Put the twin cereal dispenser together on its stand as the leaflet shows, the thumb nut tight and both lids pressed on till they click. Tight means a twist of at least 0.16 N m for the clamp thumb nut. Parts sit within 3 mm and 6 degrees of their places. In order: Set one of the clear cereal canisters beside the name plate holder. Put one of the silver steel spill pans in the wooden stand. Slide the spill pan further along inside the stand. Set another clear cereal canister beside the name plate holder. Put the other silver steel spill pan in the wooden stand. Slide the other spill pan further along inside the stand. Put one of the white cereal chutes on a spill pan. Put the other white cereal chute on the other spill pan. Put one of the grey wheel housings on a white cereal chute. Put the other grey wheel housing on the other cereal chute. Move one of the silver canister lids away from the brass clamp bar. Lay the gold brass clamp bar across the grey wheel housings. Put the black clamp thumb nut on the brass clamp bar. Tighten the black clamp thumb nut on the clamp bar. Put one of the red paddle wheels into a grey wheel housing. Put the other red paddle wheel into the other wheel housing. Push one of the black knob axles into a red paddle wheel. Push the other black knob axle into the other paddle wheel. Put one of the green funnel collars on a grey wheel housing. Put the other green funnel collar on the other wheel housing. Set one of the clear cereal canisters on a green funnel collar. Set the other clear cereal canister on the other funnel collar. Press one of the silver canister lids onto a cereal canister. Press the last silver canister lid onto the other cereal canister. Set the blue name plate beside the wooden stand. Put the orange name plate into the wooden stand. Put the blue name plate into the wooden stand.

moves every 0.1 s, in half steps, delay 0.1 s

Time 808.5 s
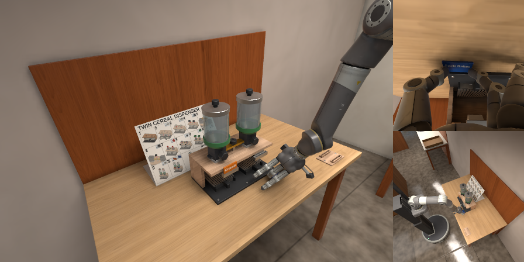C528 R580656438471586542417499445043t500466677i530623658m500533679r470625657e621501395

Rt500508497i500495504m500485495r500493506
Rt500510497i500492507m500482495r500493506
Ri500493505r500492506
Ri500494504r500492506
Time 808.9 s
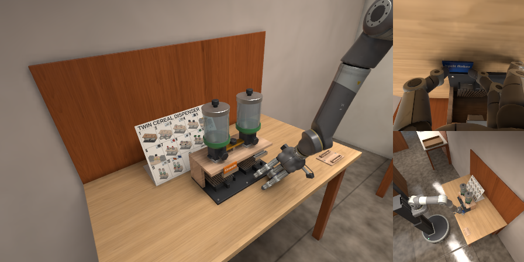C528 R580656438471586542417499445044t500466676i530616665m500533679r470619662e621501395

Ri500495503r500492506
Ri500492505r500492505
Ri500492505r500492505
R502498498i500492505r500493504
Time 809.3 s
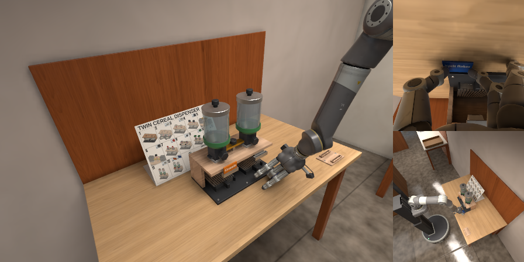C528 R580656438471586542417499445044t500466676i530610668m500533679r470611668e621501395

R502490498m500483495r500492504
R502484498
R502484498i500496502r500494503
Rr500494503
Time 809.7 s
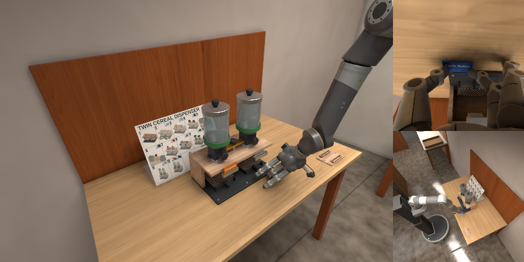C528 R580654437471586541417499445044t500466676i530603673m500533679r470600674e622499395

R500498500
Ri500498501
hold
hold
hold
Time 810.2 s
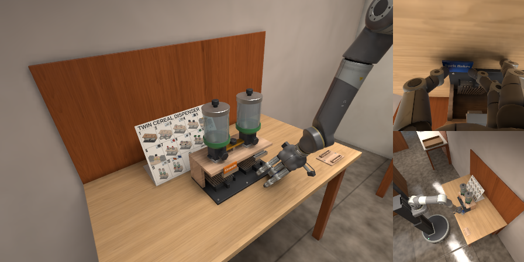C528 R580653437472586542417499445044t500466676i530599675m500533679r470595676e621498395

Re488500499
Re470496497
Re461494495
Re463496495
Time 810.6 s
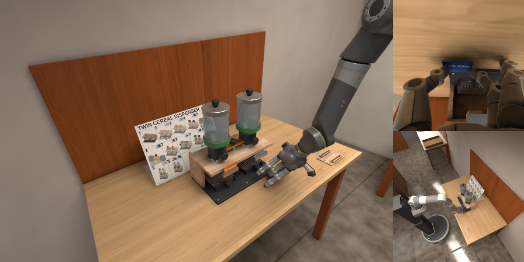C528 R580653437471586542417499445044t500466676i530599675m500533679r470595676e618497394

R503492494500502500500e467488493
R510474481498506502500e483470489
R517458466497512506500e505454488
R524450456493524513500
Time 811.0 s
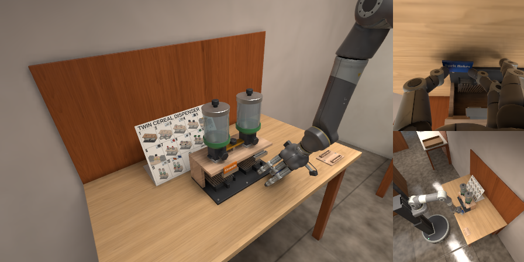C528 R582649435471586542415497447044t500466676i530599675m500533679r470595677e613493393

R524454454490534519500
R515464463490540523500
R506472473490542525500
R502476480492542527500
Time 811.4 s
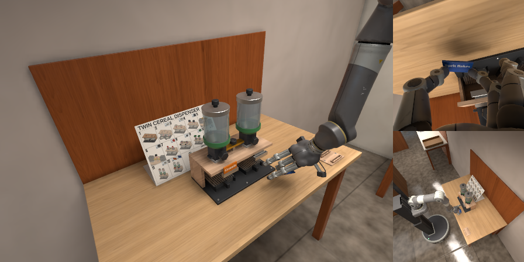C528 R586640426470585544406481473044t500466676i530599675m500533679r470595677e621484390

R503478484492542529500
R501480488490542529500
R499480490490540529500i500498500e570510496
R497482490493540531500
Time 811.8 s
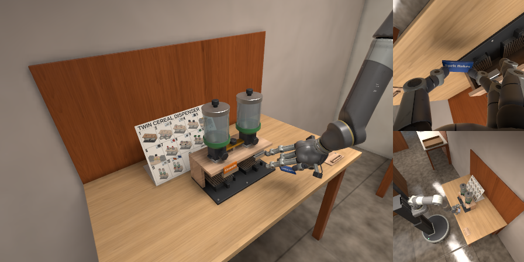C528 R586635422468581548408460506044t500466676i530599675m500533679r470595677e633483390

R497482492493540531500i500498501
R495484492491538531500i500498501
R494484495491536533500
R494486495491536533500
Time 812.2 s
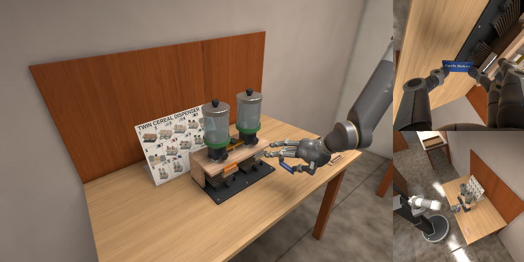C528 R585631421465577553424444532044t500466676i530596676m500533679r470595677e647486389

R494486497491536533500
R492486497489536533500e573542486
R492486497489536535500e573546484
R492488501489536535500e569552482
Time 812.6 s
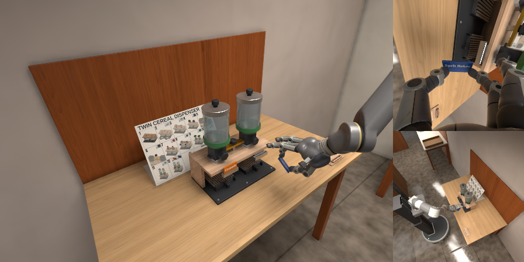C528 R583627420462572558457431558044t500466676i530595676m500533679r470595677e662494386

R488488501489534535500e565556480
R488490501489532537500e558556479
R488490503489532537500e560562475
R488490503489532537500e556566473
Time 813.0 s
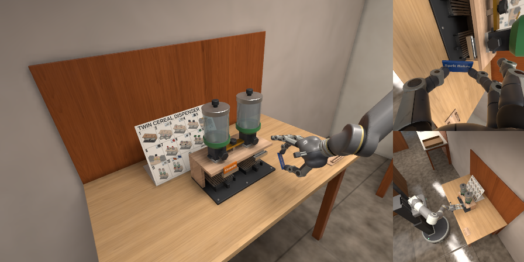C528 R581625420459567562494430571044t500466676i530595676m500533679r470595677e675505382

R486492505487532537500e552568471
R484492505487532537500
R485492507487530539500
R485494507487530539500
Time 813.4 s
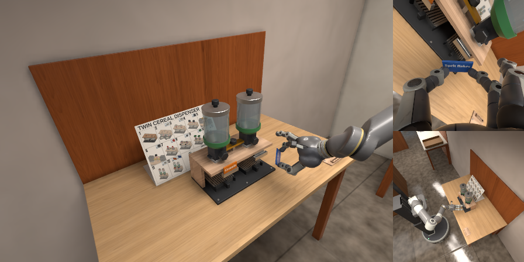C528 R578623422457562566531442575044t500466676i530595676m500533679r470595677e686520376

R483494510487530539500
R483494510487528539500
R483496512485526539500e524586454
R481496514486526541500e518588452
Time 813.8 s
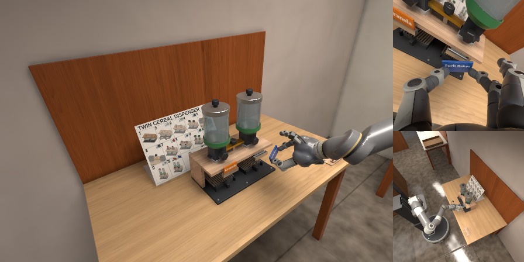C528 R574621424455556570562464569044t500466676i530595676m500533679r470595677e693537369

R479496516488526541500
R476498520487524537500
R476502524489518531500
R476506528494512521500
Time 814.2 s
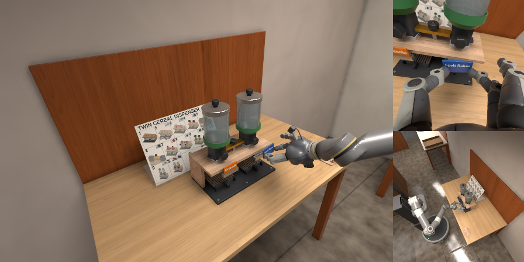C528 R570621428453550572580489559044t500466676i530595676m500533679r470595677e695555360

R477508530497506510500e475516516
R476508528e476500526
R484506523
hold
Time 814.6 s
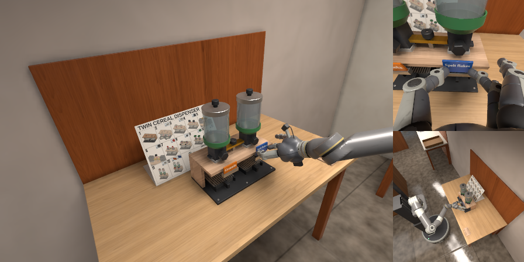C528 R564622435452548573584500555044t500466676i530595676m500533679r470595677e690560362

hold
R500500500
hold
hold
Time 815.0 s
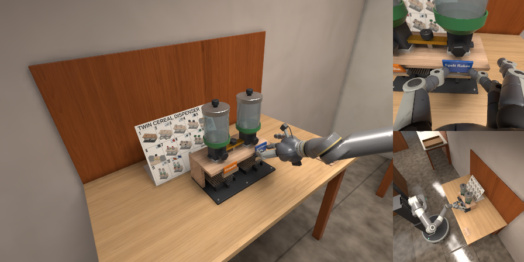C528 R564623436452548573584500555044t500466676i530595676m500533679r470595677e689560363

hold
hold
Re499488508
Re496474518
Re494468525
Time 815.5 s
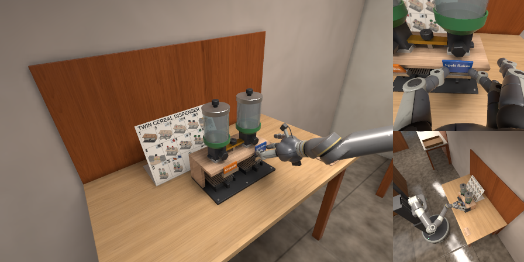C528 R564622436452548573584500555044t500466676i530595676m500533679r470595677e689559364

Re494470523
R502502498504500504500e500492504
R504506498509498507500e508520481
R502510498506498505500
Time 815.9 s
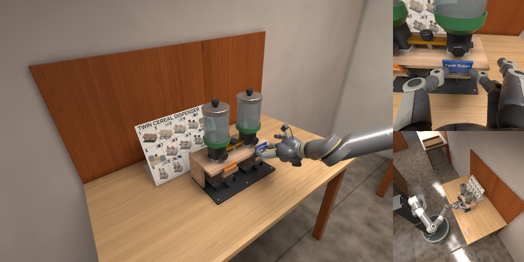C528 R564623436452547574584500555044t500466676i530595676m500533679r470595677e688554367

R502508500
R500506500
hold
hold
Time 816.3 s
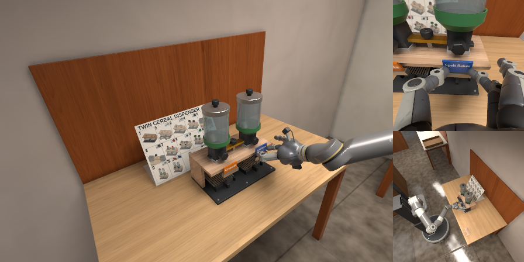C528 R564624435450543575583500556044t500466676i530595676m500533679r470595677e689558365

R500504500
R498506500
R498506500
R500508500
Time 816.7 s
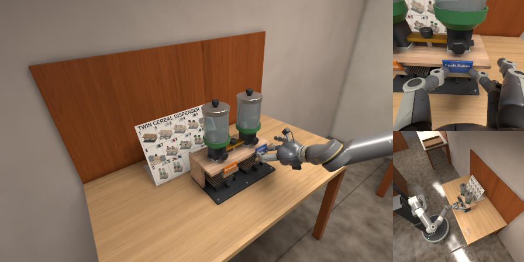C528 R564625435450543575583500555044t500466676i530595676m500533679r470595677e688558364

R500508500
R500506500
R500504498
hold
